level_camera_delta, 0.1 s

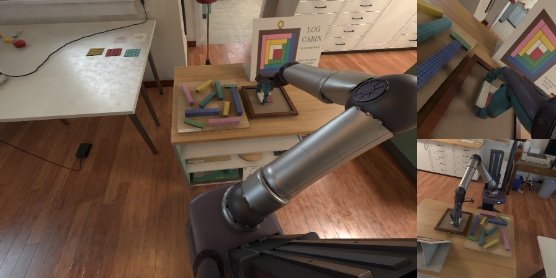R 277 529 621, 0 100 0, -9 0 100, 77, tips 15 1 124, 24 93 125, 7 93 125, -10 40 66, -22 40 59. Base. Camera 559, 0 83 55, 100 0 0

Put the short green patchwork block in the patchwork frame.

R499486500500500500501t500499500i500501500m500501500r500500500l501499501
